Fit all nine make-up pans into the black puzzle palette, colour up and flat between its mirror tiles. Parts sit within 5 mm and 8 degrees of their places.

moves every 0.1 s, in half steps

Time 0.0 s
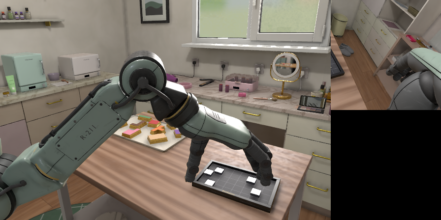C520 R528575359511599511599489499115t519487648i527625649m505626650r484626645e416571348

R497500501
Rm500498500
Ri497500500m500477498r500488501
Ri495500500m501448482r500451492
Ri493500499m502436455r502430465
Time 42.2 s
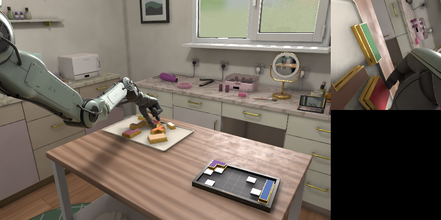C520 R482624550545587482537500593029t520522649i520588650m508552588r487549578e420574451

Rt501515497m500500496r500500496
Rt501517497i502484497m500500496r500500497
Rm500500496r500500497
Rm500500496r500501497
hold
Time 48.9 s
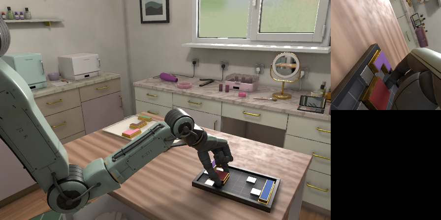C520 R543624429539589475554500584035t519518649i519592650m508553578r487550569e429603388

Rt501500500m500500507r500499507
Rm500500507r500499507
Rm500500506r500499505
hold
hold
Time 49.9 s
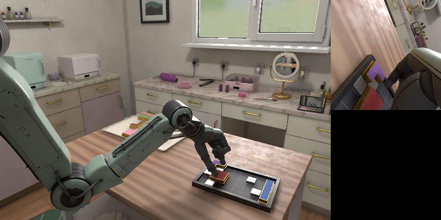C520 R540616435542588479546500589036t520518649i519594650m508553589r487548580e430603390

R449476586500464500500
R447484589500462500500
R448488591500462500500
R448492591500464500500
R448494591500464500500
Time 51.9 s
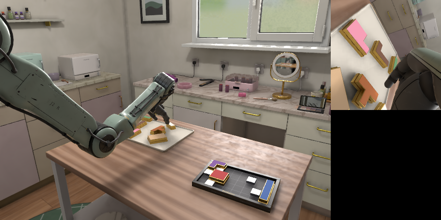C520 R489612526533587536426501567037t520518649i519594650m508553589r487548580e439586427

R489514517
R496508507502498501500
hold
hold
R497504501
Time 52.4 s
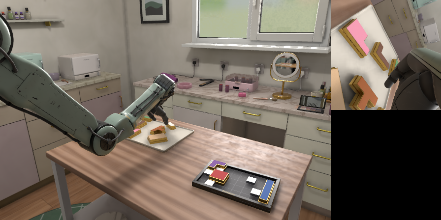C520 R488613528532587538424500565037t520518649i519594650m508553589r487548580e439585428

hold
hold
hold
R497504501
hold
hold
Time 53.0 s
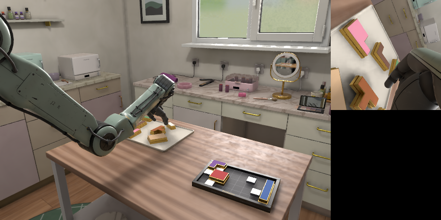C520 R488614528532587538424500565037t520518649i519594650m508553589r487548580e439586427

R497502501
hold
R497508501
R496518502498498499500
R495532504
R495544504
R496546499t500502500i500499500
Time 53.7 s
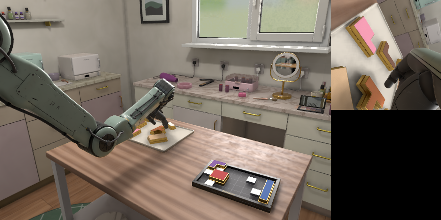C520 R488618528532587538423500564037t520518649i519594650m508553589r487548580e438586427

R497534501
R497520501t500501500
R497510501
hold
R497502501
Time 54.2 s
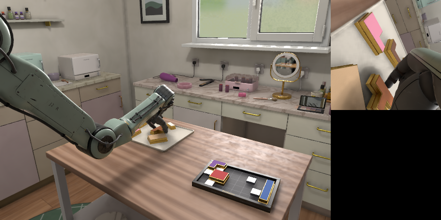C520 R488624528532587538424500564035t520519649i519594650m508553589r487548580e438587426

Rt500503500i500495500
Rt500507500i500492500
Rt500510500
Rt500499500i500497500
Rt500503499i501492498m500500499r500500499
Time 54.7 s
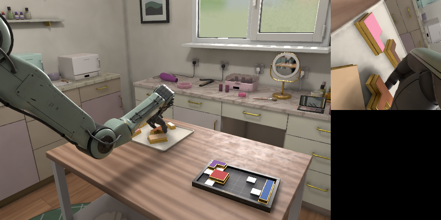C520 R488624528532587538424500564029t520523649i519590651m508553589r487548580e438587426

Rt501509498i502486497m500500496r500500496
Rt501516497i502484496
Rt501517497i502486497m500500496r500500496
Ri502486497m500500496r500500497
Rm500500496r500500497
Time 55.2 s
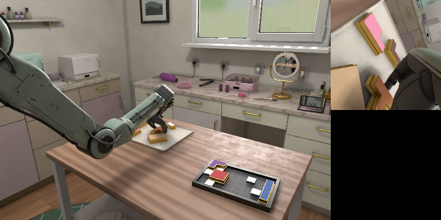C520 R488624528532587538424500564028t520522648i520586650m508553583r487549574e438587426

Rm500500496r500501497
hold
Rm500500496r500501497
R497496501
R497486501m500501497r500501497
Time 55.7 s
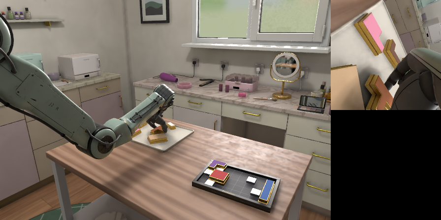C520 R488623528532587538424500564028t520522648i520586650m508553577r487550570e438587426

R506474492500504500500
R521466473500512500500
R537468453498520499500r500501499
R551474435498526499500
R558482428500530500500
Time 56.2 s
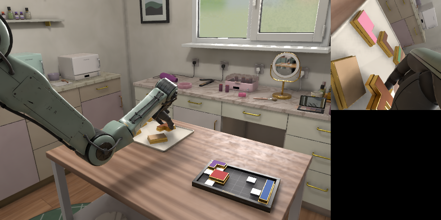C520 R496615518537587533433501574029t520523648i520586650m508554576r487551568e438590421

R559488427500532500500
R560492425500532500500
R562494426498532499500
R562498426498532499500
R561498428498532499500
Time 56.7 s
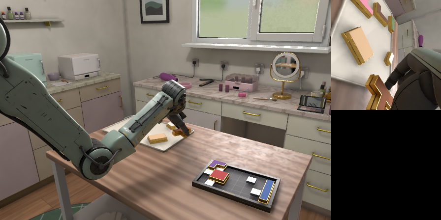C520 R516612494546587519461500592029t520523648i520586650m508554576r487551567e439594410

R560498425498532499500
R560498425498532499500
R562500426498532499500
R562502426498532499500
R562502426500532500500
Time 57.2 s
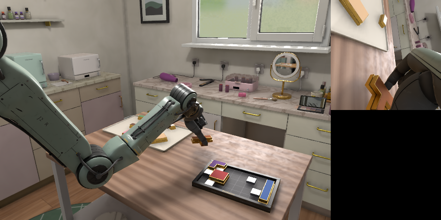C520 R534612473549587505491500600029t520523648i520586650m508554576r487551567e441596403

R562502426500532500500
R562502426498530499500
R561502428498530499500
R561504428498532499500t502516497
R562506426498532499500
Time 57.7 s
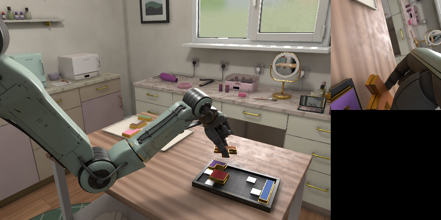C520 R552612451548587490521500598028t520523648i520587650m508554576r487551567e445595398

R564506427499532497500
R564506427499532497500
R559508431498530499500
R551508438498526499500
R544508450498522499500
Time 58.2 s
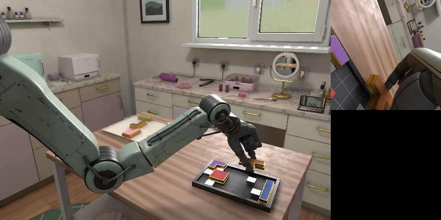C520 R569614431544587477547500588028t521523648i520587650m508554576r487551567e451592394

R534510460498518499500
R522510474498512499500
R512510486498506499500
R503508495
hold
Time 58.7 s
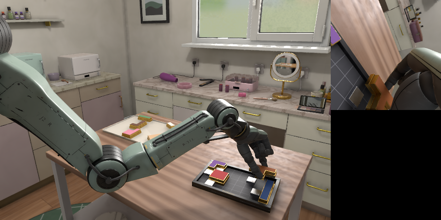C520 R574616426542587473554500584028t521523648i520587650m508554576r487551567e454591393

R496502502
hold
hold
hold
R498500503500502500500
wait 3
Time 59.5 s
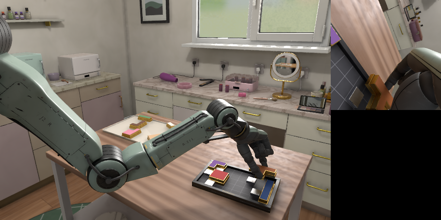C520 R574616426542587473554500584028t521523648i520587650m508554576r487551567e454591393

R498506503496496502500
R498512503492496504500
R498516503492498504500
R498518503492498504500
R499516504493498503500
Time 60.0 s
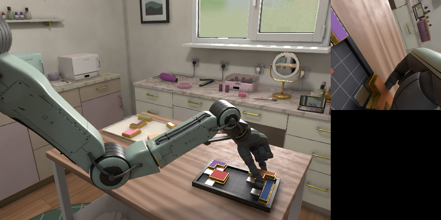C520 R575620426539587468552508585028t521523648i520587650m508554576r487551567e456590394

R499512504496500502500
R498508503497500501500
hold
R499500504
R502500504
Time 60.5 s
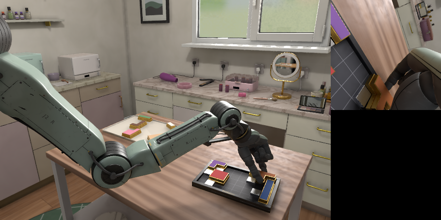C520 R575621426539586467552509585028t521523648i520587650m508554576r487551567e456589395

R502502501504500498500
R497506498508500496500
R496506499509500494500
R496506499509500494500t500512498i501489498
R496504499505500496500t500504500i500496500
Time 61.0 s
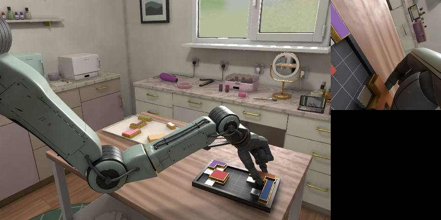C520 R575622426542587473553501585029t521522648i520587650m508554576r487551567e454591393

Rt500499500i500501500
hold
Rt500499500i500501500
hold
Rt500497500i500503500
hold
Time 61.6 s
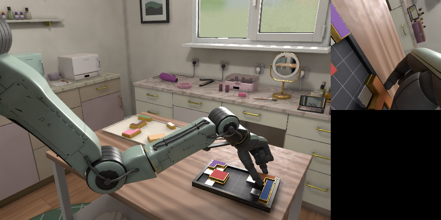C520 R575622426542587473553501585033t521520649i520589650m508554576r487551567e453591392

hold
Rt499500500i500502500m500499505r500498504
Ri500502500m500498508r500497507
Rm500498509r500497508
Rm500500507r500499507
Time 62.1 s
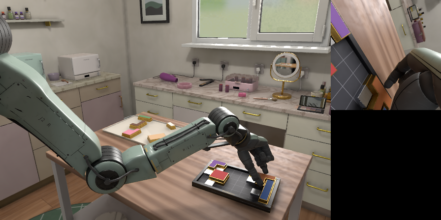C520 R575622426542587473553501585035t520518649i520593650m508552583r487549573e453591392

Rm500501505r500500505
hold
hold
R498490503m500500501r500500501
R494476506503500499500
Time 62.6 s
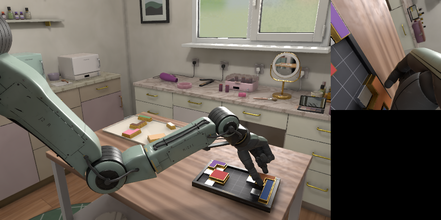C520 R575622426542587473553501585035t520518649i520593650m508552589r487548579e454591392

R479464527509500501500
R462462549515500503500t499502500i499499500
R450466567521498502500t499505500i499495500
R440472578524498504500t500508500i500492500
R438478581525498505500t500510500i501490500
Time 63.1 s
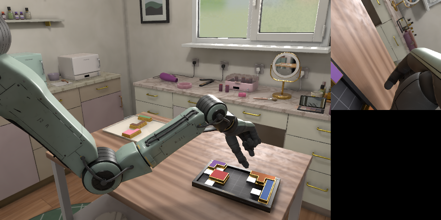C520 R565612439540591487552489584029t519523649i519589650m508552589r487548580e449594394

R438482584525498505500t500502500i500498500
R438488581524496507500t501506499i501494499m500500498r500500498
R438486581523496506500t500500501i500498500m500500501r500501500
R437488583523496506500t500503500i500497500m500500501r500500501
R438490584522494507500t499500500i499500500m500500501r500500501
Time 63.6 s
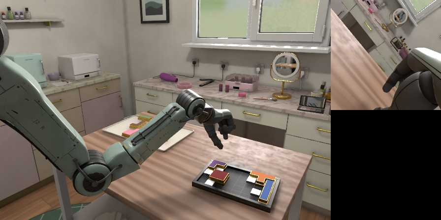C520 R550608460536593507551474582019t520529649i520582650m508552589r487549579e441597397

R438494584520494509500t500508498i501493499m500500498r500500498
R438494584518494510500t500501500i500501500m499500500r500500499
R438496584517494511500t500505499i500496499m500500499
R437496586515494510500t500498501i500502501m500500501r500500501
R437500586512492511500t500501500i500498500
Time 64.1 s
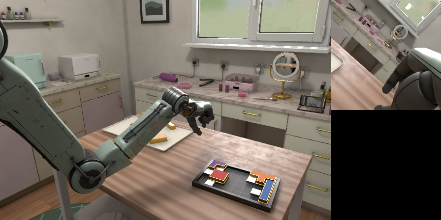C520 R533605483527593525550464579013t520534648i520579649m508552589r487548579e435598402

R437502586511492512500t501506499i501494499m500500497r500500498
R440500585510494514500t500499500i500501500m500500501r500500501
R442500586508494517500i499503501
R441504588505494518500
R439506587505494518500
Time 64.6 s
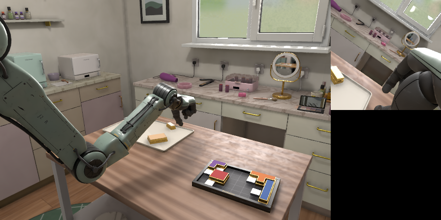C520 R514605509511593534551465579015t519532648i520581650m508552590r487549580e434596411

R439506587504494519500
R439506587501494520500
R441508588498494521500
R443510587498494521500
R443512587499496523500
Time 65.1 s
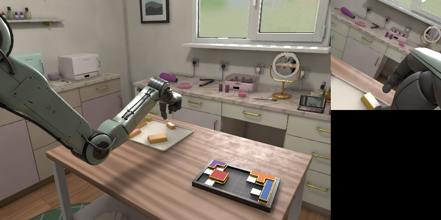C520 R497607533490593534552475582015t519532648i520581650m508552590r487549580e435589424

R442514586498498525500
R442514586496498524500
R443516587494498523500
R448518581494498523500
R454518568495500521500
